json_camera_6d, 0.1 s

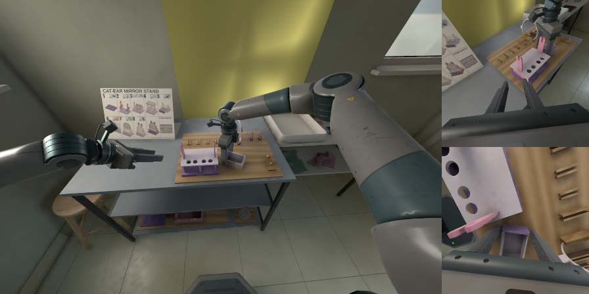R 34 54 766, 1 74 67, 39 -62 68, 84. L -260 34 585, 42 10 90, 82 37 -42, 40. Base. Head -3 42. Camera 590, 0 -74 -67
{"right": {"position": [0.034, 0.054, 0.766], "rotation": [-0.922, -0.256, 0.290, 0.386, -0.621, 0.682], "gripper": 0.084}, "left": {"position": [-0.260, 0.034, 0.585], "rotation": [0.380, -0.922, -0.075, 0.825, 0.374, -0.424], "gripper": 0.040}, "base": [0.000, 0.000, 0.000], "head": [-0.053, 0.733]}

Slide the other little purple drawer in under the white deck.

{"right": {"position": [0.034, 0.054, 0.766], "rotation": [-0.922, -0.261, 0.285, 0.386, -0.618, 0.685], "gripper": 0.044}, "left": {"position": [-0.260, 0.034, 0.585], "rotation": [0.380, -0.922, -0.075, 0.825, 0.374, -0.424], "gripper": 0.040}, "base": [0.000, 0.000, 0.000], "head": [-0.051, 0.734]}
